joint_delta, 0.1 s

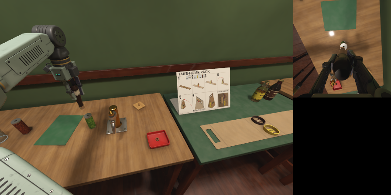R joints -63 118 85 73 64 102 -87, 747 213 1054, 0 1 -100, 96 -29 0, 33. Torso joints 618. Base. Camera 241 -19 1362, 78 -18 -60, -22 -98 0

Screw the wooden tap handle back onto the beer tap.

R482511442564478523359467
